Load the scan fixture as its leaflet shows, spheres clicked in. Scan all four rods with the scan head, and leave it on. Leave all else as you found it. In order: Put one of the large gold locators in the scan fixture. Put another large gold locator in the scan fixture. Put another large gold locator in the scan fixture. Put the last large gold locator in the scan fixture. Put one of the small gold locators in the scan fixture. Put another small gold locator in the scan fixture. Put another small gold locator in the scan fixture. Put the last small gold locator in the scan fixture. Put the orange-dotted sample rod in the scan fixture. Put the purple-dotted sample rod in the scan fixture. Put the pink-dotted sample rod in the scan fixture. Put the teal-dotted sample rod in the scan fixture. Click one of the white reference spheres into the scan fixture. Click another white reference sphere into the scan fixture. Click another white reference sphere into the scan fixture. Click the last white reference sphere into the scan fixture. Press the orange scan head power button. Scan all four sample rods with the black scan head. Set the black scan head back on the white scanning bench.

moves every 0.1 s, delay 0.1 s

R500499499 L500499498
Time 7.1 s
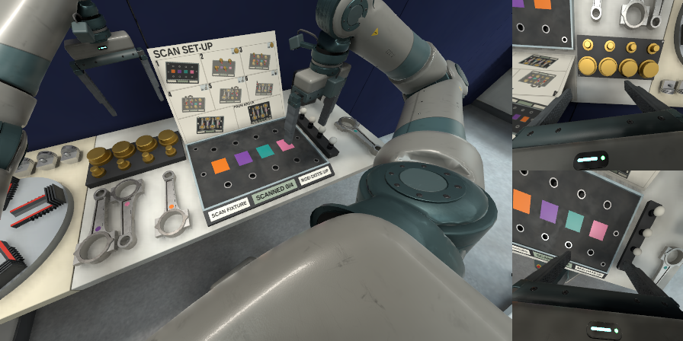C553 R535585350500600500582500558128e610556356 L407578372500600500418500442128e393544295 E465554

R500497499 L500497498
R500492499e499495500 L500492498e503494501
R500485498e499487501 L500485499e502486501
R499478498e500479500 L500477499e502478501
R499471498e499473501 L500471498e502471501
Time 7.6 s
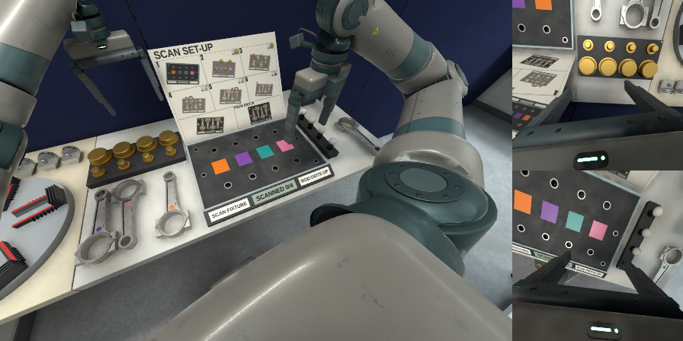C554 R535585350500600500582500558128e610556356 L407578372500600500418500442128e393544295 E465554

R500464498e497470502 L500465498e503466502
R500463499e497470502 L500464498e503466502
R500464499e497470502 L500464498e503466502
R500466499e498470501 L500466498e503467502
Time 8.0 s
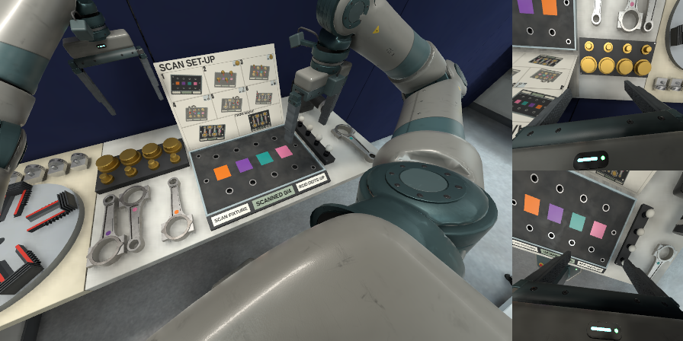C553 R535584350500600500582500558128e610556357 L407577372500600500418500442128e393543295 E465554

R500468498e499470501 L500468498e502469501
R500469498e499471501 L500469498e502470501
R499471498e499472500 L500471498e503471501
R499473498e499475501 L499473499e503473502
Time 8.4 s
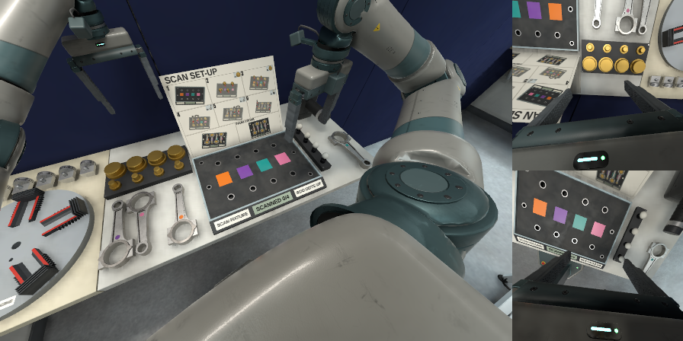C553 R535583350500600500582500558128e609554357 L407576372500600500418500442128e393542295 E465554

R499472499e500474500 L499473499e503473502
R500471499e500473500 L500471499e502472502
R500469499e500471500 L500469498e502470501
R500470498e501470499 L500470498e502470501
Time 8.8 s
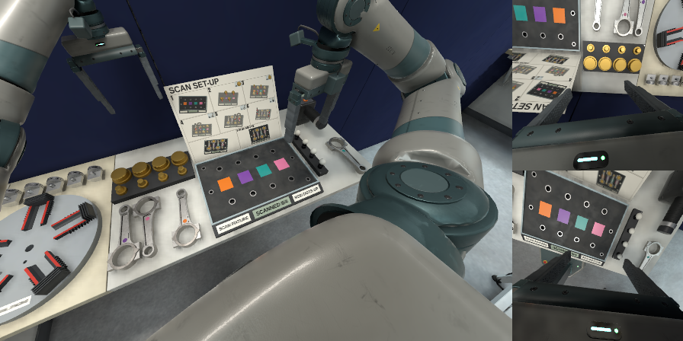C554 R535584350500600500582500558128e609556357 L407577372500600500418500442128e394543295 E465554

R500474498e502471498 L500474498e501473501
R500481498e502478498 L500482498e501481500
Re501489499
hold
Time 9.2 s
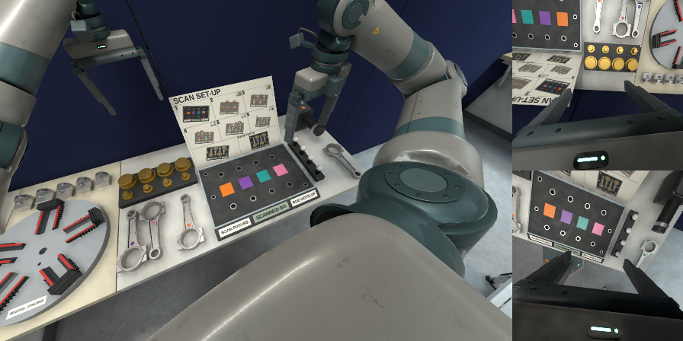C553 R535585350500600500582500558128e610556357 L407578372500600500418500442128e393544295 E465554

hold
hold
L500497498
hold
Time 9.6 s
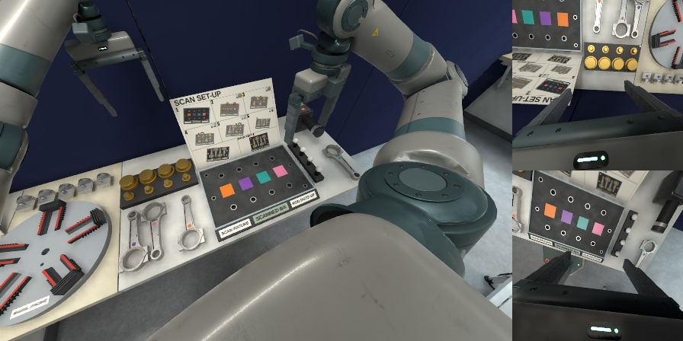C554 R535585350500600500582500558128e610556356 L407578372500600500418500442128e393544295 E465554

hold
B498495495
B493484483
B486470468
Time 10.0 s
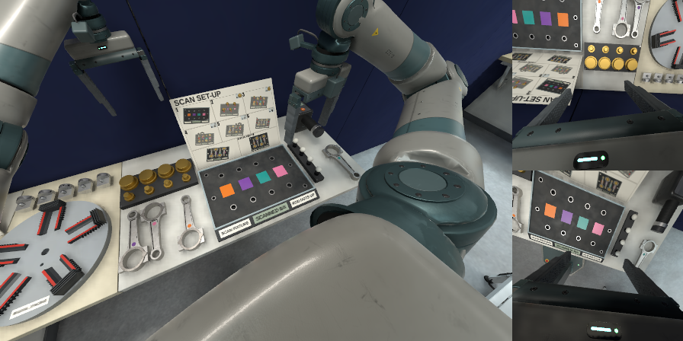C553 R536585350500600500582500558128e611556357 L407578372500600500418500442128e394544295 E465554

B480458456
B477452450
B478453451
B482461459
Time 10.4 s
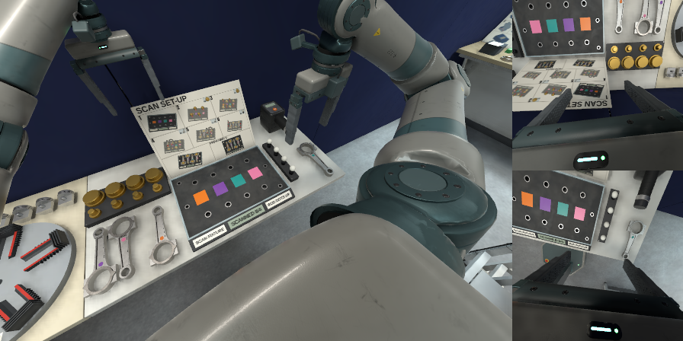C553 R536585349500600500582500558128e618556354 L408578372500600500418500442128e399544297 E465554

B489475473
B496491488
hold
hold
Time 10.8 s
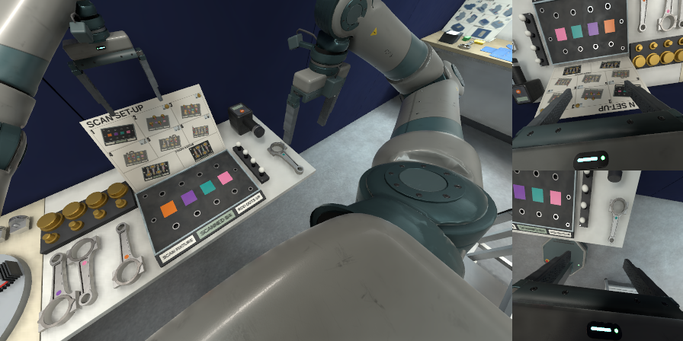C554 R534585349499600500582501558128e606556357 L405578371499600499418499442128e390544294 E465554

hold
hold
hold
hold
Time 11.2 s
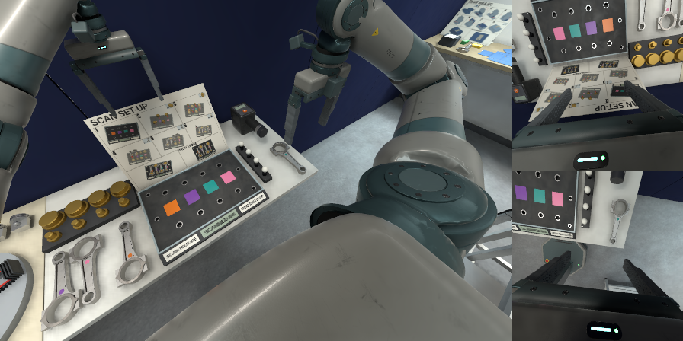C553 R536585350500600500582500558128e611556356 L407578372500600500418500442128e394544295 E465554

hold
hold
hold
hold
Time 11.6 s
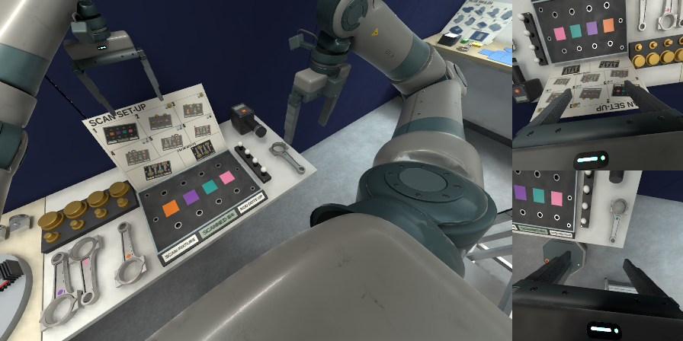C553 R535585350500600500582500558128e610556357 L407578372500600500418500442128e393544295 E465554

hold
hold
hold
E512499
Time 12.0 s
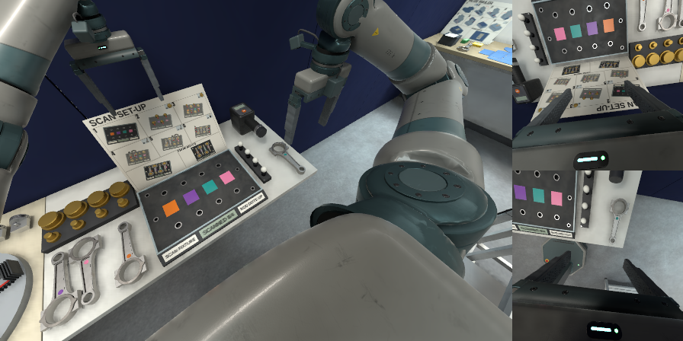C553 R535585350500600500582500558128e610556356 L407578372500600500418500442128e393544295 E465554

E538496
E572493
E600490
E612489
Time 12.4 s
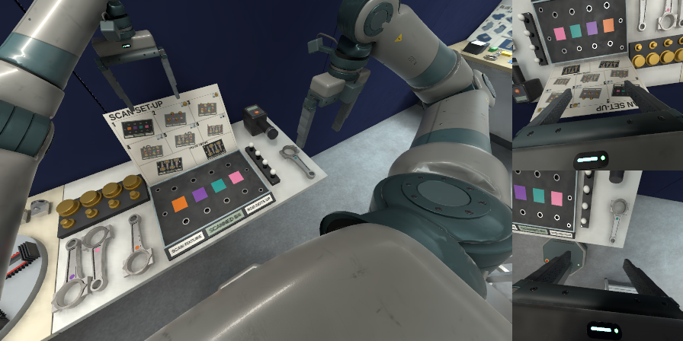C553 R549585344500600500588500547128e624556342 L424578382500600500412500452128e401544307 E472553

E603490
E575492
hold
hold
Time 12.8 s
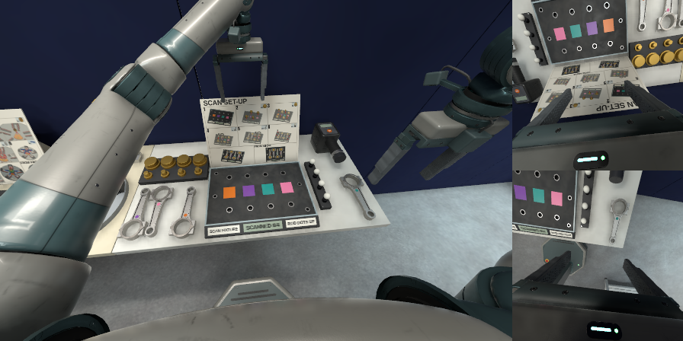C550 R591586313500600500600500506128e658557279 L493579399500600500400500493128e441545340 E496550

hold
hold
hold
hold
R499500500 L497500498500500500460
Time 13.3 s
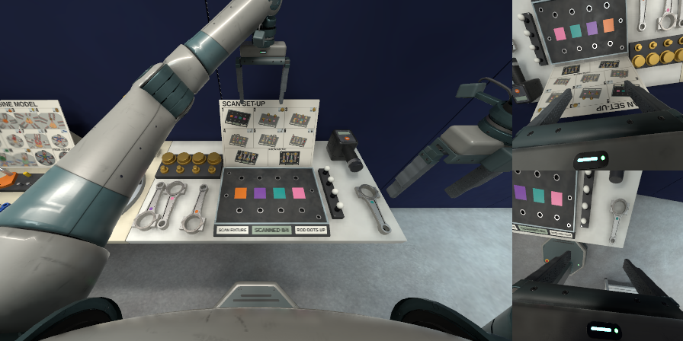C550 R595586307500600500600500500128e660557269 L503579399500600500400500500128e447545344 E500550

R500505507e501500499 L489504498500502500460
R502511515e500500500 L477510498500505500460e475505501
R504520527e500499501 L462518498500509500475e455504501
R506526537e498504506 L450524497500512500500e440500499
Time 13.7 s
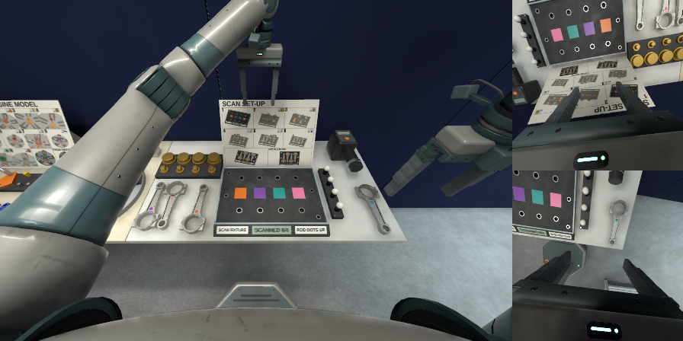C550 R596588310500600500600500500128e660557269 L500581399499600500400499503073e444546344 E500550

R507532544e496510511 L441529496500513499500e431497497
R508535548 L437531496499514499500e430493492
R509537550 L435532495499514499500e434495490
R510537550 L435532495499515500500e438503486
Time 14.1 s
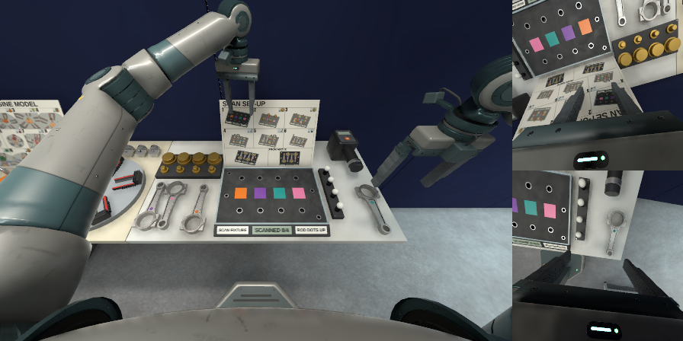C550 R599599323499600499600501500128e660559271 L482591398500600501402500517067e424546343 E500550

R509536548 L435532495499515500500
R508533545 L435532496499515500500
R507528538 L435532496499515500500
R505522530 L435532496500515500500
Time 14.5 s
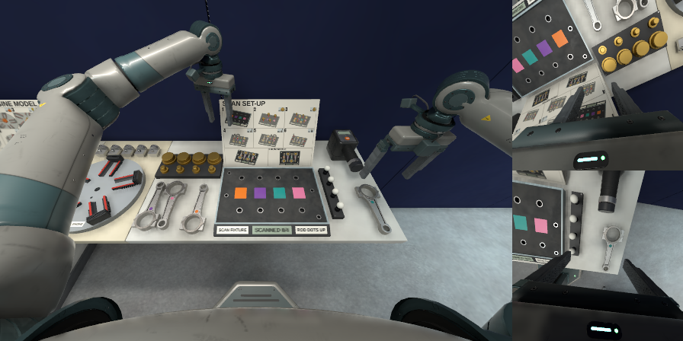C550 R602610339499600499600501500128e657565278 L462601397500600500406500534067e404548338 E500550

R503513519 L435532496500515500500
R501506509 L436531496500514500500e459517479
L436532496500514500500e461516478
L435531496500514500500e463515477
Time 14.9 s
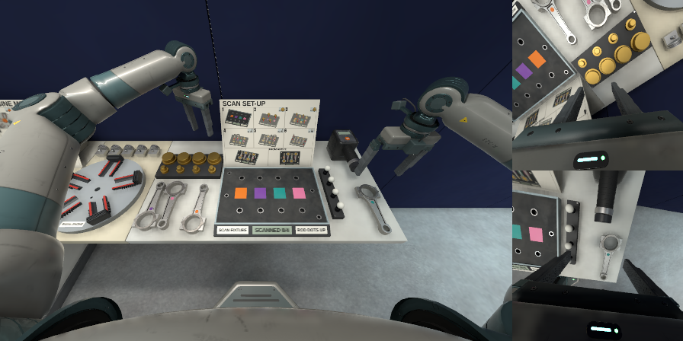C550 R603615345500600499600500500128e655569281 L441612396500600500413500549067e389555332 E500550

L435533496500515500500e466515478
L435532497500515500500e469514478
L435533496500515500500e471513478
L436531497500515500500e474513478
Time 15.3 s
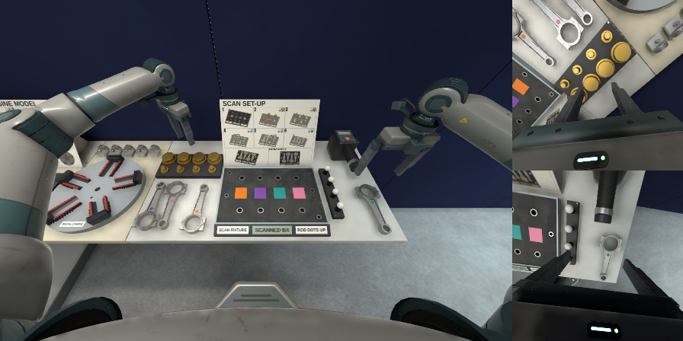C550 R603615345500600500600500500128e655569281 L421622395500600500422500562067e377559324 E500550

L438531496501514500500e476517478
L442531496501513500500
L454530497501510500500
L468528498
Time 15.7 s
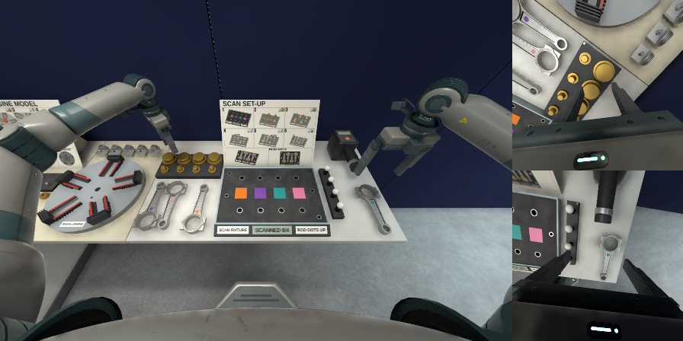C550 R603615345500600500600500500128e655569281 L401632395501600500433500574067e368564317 E500550

L483520499500503501500
L493511499
L498504499
hold
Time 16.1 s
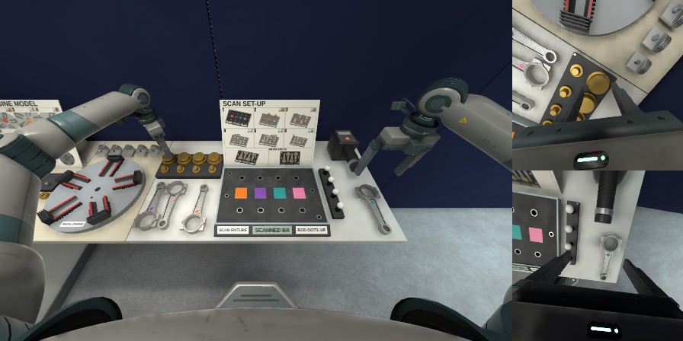C550 R603615345500600500600500500128e655569281 L395639394500600500436500577067e366567314 E500550

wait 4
L500498498
R499498498
hold
hold
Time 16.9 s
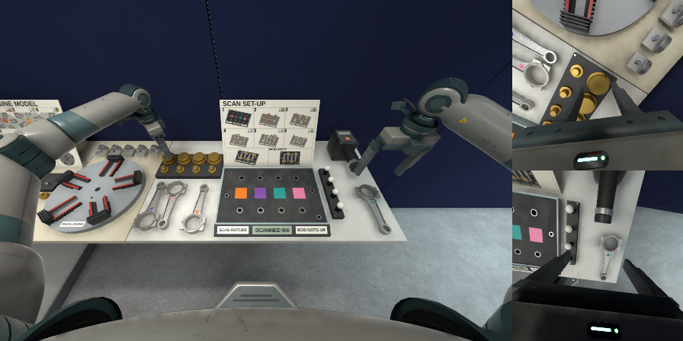C550 R603615345500600500600500500128e655569281 L395639394500600500436500577067e366567314 E500550

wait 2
L498505499
L497511499
L497517499
L499518499
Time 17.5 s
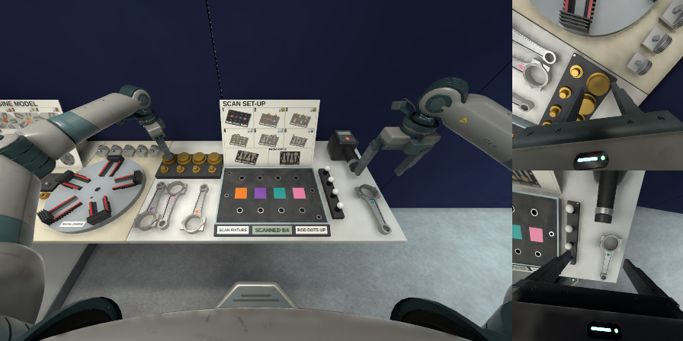C550 R603615345500600500600500500128e655569281 L395640394500600500436500577067e366568314 E500550

L500517498
L500514498
hold
hold
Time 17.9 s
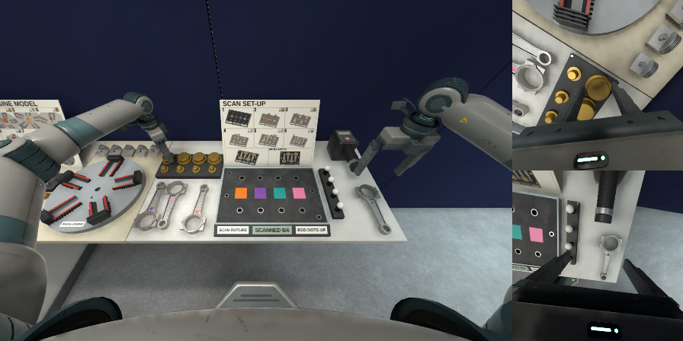C550 R603615345500600500600500500128e655569281 L395646394500600500436500577067e367571314 E500550

hold
L500500499500500500460
L500500499500500499460
L500500499500500499460
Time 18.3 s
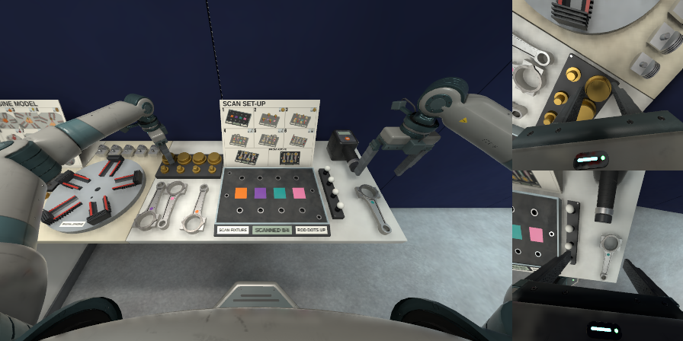C550 R603615345500600500600500500128e655569281 L395647394500600500436500577062e367571314 E500550

L500500499500500500490
L500498499500500500490
L500488499500500500490
L501475498
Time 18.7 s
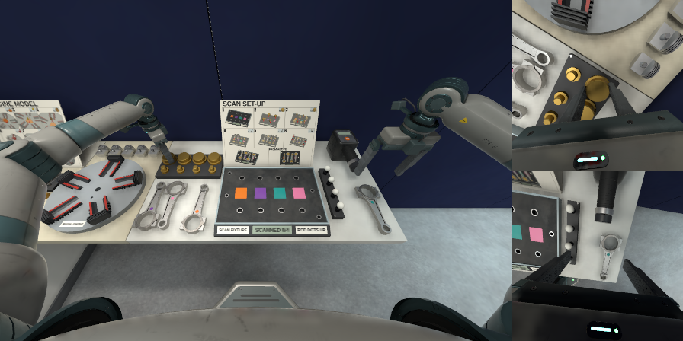C550 R603615345500600500600500500128e655569281 L395647394500600500436500577054e367571314 E500550

R500499499 L508459493
L518452486
L533460474e493485496
L545475465e494490496
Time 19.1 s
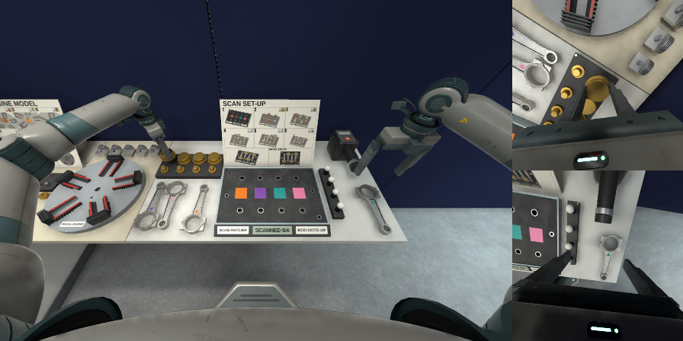C550 R603615345500600500600500500128e655569281 L397638393500600500436500577054e365567313 E500550

L554489458
L558496455
L559498454
L559499453
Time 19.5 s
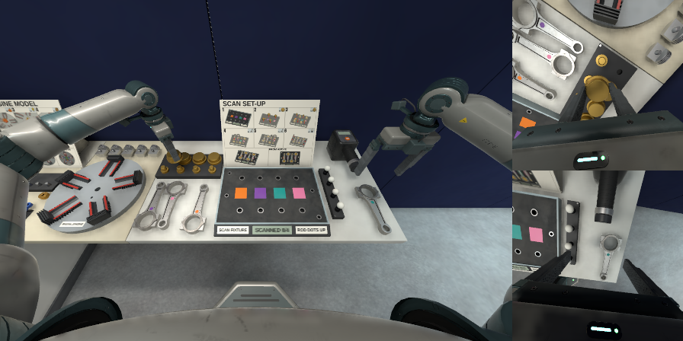C550 R603615345500600500600500500128e655569281 L412632381500600501436499577054e363565311 E500550

L560499453
L560499453
L560499453e517506515
L560499454e521506518
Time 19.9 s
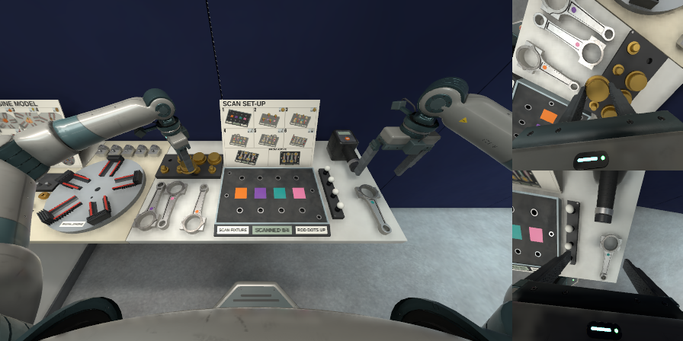C550 R603615345500600500600500500128e655569281 L431631367500600501436499576054e365567313 E500550

L560500454e526507521
L560499454e530509523
L560499453e535510525
L559499454e539510526
